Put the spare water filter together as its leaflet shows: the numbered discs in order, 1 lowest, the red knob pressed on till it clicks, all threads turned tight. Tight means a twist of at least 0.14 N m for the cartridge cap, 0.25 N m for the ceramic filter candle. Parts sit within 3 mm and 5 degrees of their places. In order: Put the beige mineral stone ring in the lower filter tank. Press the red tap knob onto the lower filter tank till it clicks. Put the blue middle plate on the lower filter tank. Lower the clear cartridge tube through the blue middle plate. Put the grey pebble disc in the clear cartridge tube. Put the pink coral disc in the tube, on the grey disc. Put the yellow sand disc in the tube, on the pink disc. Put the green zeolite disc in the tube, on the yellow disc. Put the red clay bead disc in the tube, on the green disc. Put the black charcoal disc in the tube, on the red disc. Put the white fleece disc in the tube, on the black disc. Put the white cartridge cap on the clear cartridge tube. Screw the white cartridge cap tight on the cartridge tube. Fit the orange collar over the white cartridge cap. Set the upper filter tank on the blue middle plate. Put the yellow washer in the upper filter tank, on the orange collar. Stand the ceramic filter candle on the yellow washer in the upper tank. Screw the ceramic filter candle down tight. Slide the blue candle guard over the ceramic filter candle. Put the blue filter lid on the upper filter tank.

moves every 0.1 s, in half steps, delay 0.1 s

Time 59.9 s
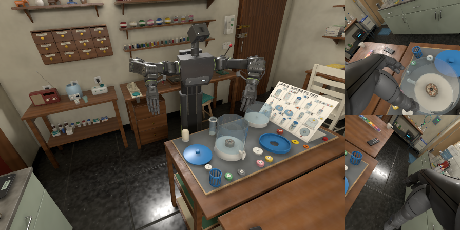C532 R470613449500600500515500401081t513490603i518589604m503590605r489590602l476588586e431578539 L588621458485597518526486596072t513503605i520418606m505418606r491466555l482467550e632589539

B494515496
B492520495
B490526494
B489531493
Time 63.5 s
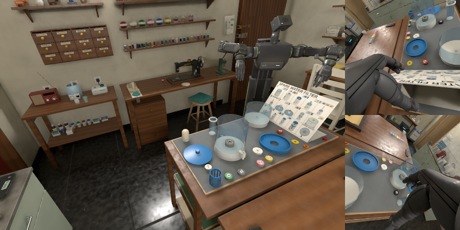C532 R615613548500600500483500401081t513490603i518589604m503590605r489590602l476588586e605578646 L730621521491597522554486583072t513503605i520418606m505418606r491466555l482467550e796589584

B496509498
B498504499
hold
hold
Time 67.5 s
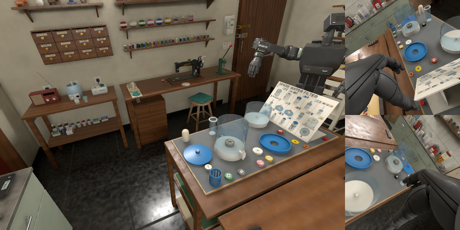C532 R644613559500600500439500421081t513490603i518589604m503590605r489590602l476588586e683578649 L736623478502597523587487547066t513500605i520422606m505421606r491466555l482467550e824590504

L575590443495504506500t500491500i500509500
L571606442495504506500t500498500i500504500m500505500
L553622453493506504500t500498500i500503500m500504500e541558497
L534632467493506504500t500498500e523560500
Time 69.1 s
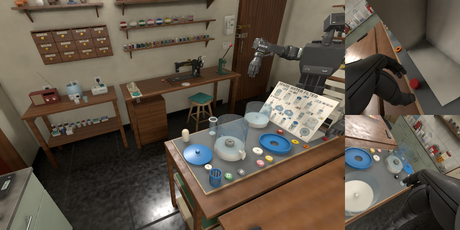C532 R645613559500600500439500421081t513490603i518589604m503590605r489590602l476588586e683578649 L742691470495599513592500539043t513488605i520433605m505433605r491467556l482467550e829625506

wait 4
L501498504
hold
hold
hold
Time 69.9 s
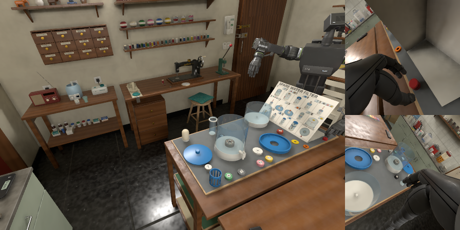C532 R645613559500600500439500421081t513490603i518589604m503590605r489590602l476588586e683578649 L742691470495599513592500539043t513488605i520433605m505433605r491467556l482467550e829625506

L490508507t500497500i500503500m500503500
L480520510t500495500i500502500m500502500l500500499
L480534510t500489498i499505499m500505499r500499498l500500498e464516512
L487540506498500501500t500497500i500501500m500501500r500499500l501500500
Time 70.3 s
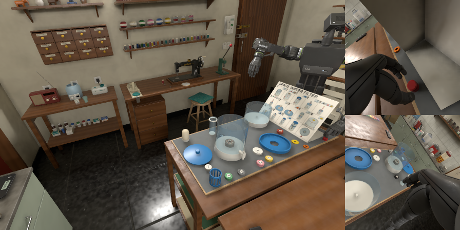C532 R645613559500600500439500421081t513490603i518589604m503590605r489590602l476588586e683578649 L740693471495599513592500539037t513485605i520435605m505435605r491467555l482467550e827626507

L495536504t500501500i500501500m500501500
L499530502r500500501l500500501
L502518501
hold
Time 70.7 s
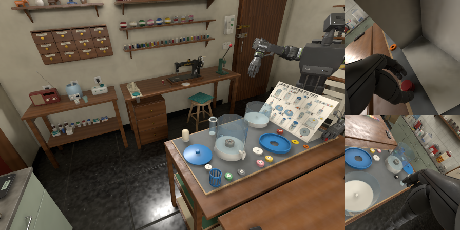C532 R644613559500600500439500421081t513490603i518589604m503590605r489590602l476588586e683578649 L739699471495599513592500539034t513484605i520437605m505437605r491466555l482467550e824629508

L503502503
hold
hold
hold
Lt500495500i500505500m500505500
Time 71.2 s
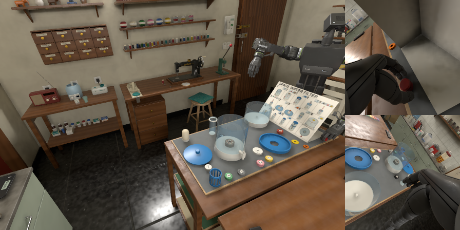C532 R644613559500600500439500421081t513490603i518589604m503590605r489590602l476588586e683578649 L739700471495599513592500539035t513484605i520437605m505437605r491466555l482467550e823630509

L502500501
Lt500495500i500505500m500505500
Lt500496500i500505500m500505500
Lt500496500i500505500m500505500
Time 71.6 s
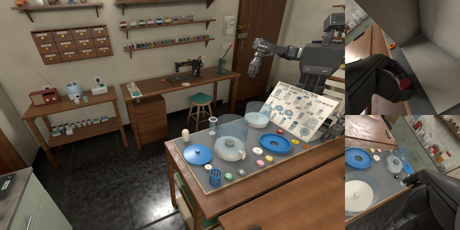C532 R644613559500600500439500421081t513490603i518589604m503590605r489590602l476588586e683578649 L739700471495599513592500539025t513479605i520442605m505442605r491466555l482467550e823630509

Lt500496500i500505500m500505500
Lt500501500i500505500m500500499
Lt500499500i500501500m500501500
Lt500492498i500502499m500503499r500500499l500500499
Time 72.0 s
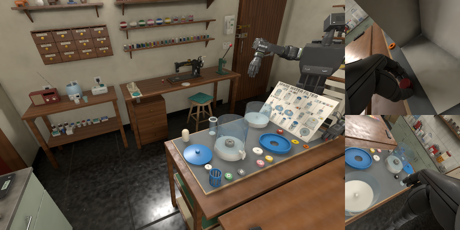C532 R644613559500600500439500421081t513490603i518589604m503590605r489590602l476588586e683578649 L739700471495599513592500539021t513479605i520447606m505445605r491466555l482467550e823630509

Lt501486496i499503498m500506498r500500497l501500498
Lt501489497i499503499m500505498
Li499504499m499506498l501500498
Li499505499r500500498l501500498
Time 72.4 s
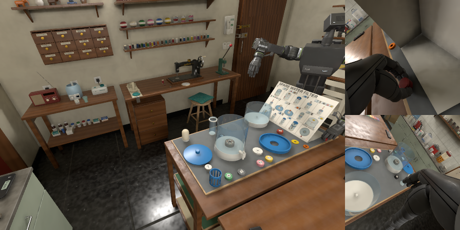C532 R644613559500600500439500421081t513490603i518589604m503590605r489590602l476588586e683578649 L739700471495599513592500539018t513476604i520446605m506445605r492466553l482467548e823630509

L502496501r500500498
L502482501m500506498r500500498l500500498
L506466498
L519444493t500490498r500500498l500500498
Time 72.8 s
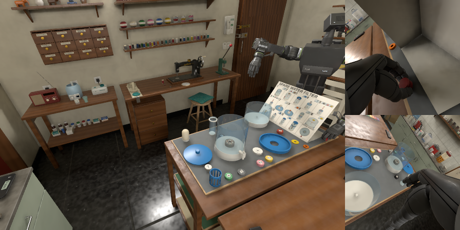C532 R644613559500600500439500421081t513490603i518589604m503590605r489590602l476588586e683578649 L739699471495599513592500539018t513476604i519447605m505445605r492466551l482467546e823629509

L535426484
L551406475
L561394468t500489497r500499498l500499499e564446477
L567384466t500487496i500506498m500507497l500499499e567440481
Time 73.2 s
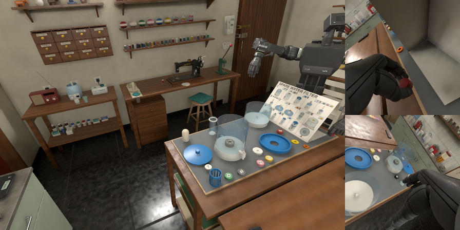C532 R644613559500600500439500421081t513490603i518589604m503590605r489590602l476588586e683578649 L744687468495599512592500539018t513476605i519447605m505445605r492466549l482467545e830624506

L569382466t500486496m500508497l500499499e565442486
L570380467r500499499l500499499e562446491
L570380469i499506498e559452495
L571378471e556452498
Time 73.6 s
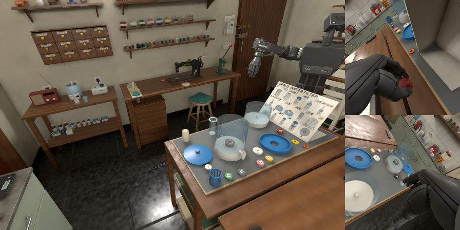C532 R645613559500600500439500421081t513490603i518589604m503590605r489590602l476588586e683578649 L755669462494599512592500539017t513476604i520447605m505446605r492465548l482465543e841615503

L572378475e552452500
L573376479e551450502
L574378483e547452503
L575376485
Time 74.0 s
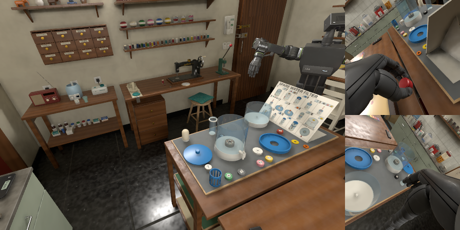C532 R645613559500600500439500421081t513490603i518589604m503590605r489590602l476588586e683578649 L766650458494599512592500539017t513476604i520447605m505446605r492465547l482465543e851607503

L573376485
L571380486
L567386487
L555404490500502500500
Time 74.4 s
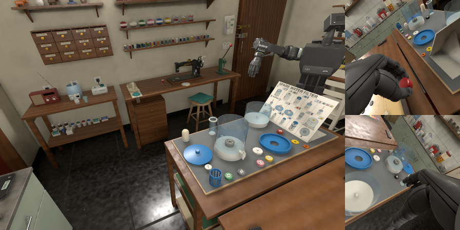C532 R645613559500600500439500421081t513490603i518589604m503590605r489590602l476588586e683578649 L777630455494599512592500539017t513476604i520447605m505446605r492465547l482465543e858600504

L543426492
L526456497
L514476498t499491497i499503499m500506497r499499499
hold
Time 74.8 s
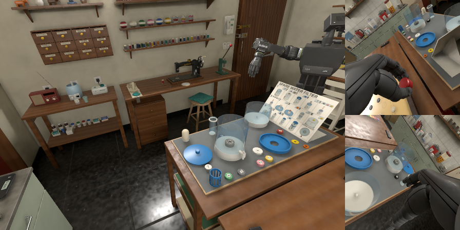C532 R645613559500600500439500421081t513490603i518589604m503590605r489590602l476588586e683578649 L784620454494599512592500539017t513476604i520447605m505446605r492465547l482465543e861596505

L502496501
Lm500506498
hold
hold
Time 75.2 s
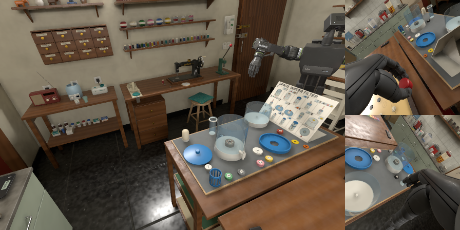C532 R645613559500600500439500421081t513490603i518589604m503590605r489590602l476588586e683578649 L784619454494599512592500539018t512476604i520447605m506445605r491464547l482465543e861596505

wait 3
L501500504
hold
Lt501490498
L501498502
hold
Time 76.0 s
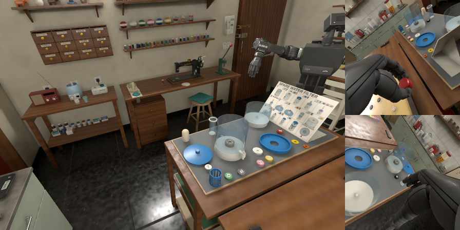C532 R645613559500600500439500421081t513490603i518589604m503590605r489590602l476588586e683578649 L784619454495599512592500539018t512476604i520447605m506445605r491464547l482465543e861596505

hold
B500498500
B499492500
B499484500
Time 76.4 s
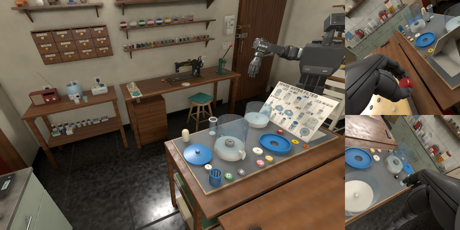C532 R644613559500600500439500421081t513490603i518589604m503590605r489590602l476588586e683578649 L784619454494599513592500539018t513476604i520447605m506445605r491464547l482465543e860596505

L496496507500500500500 B499475500
B498467500
B497460500
B497454500
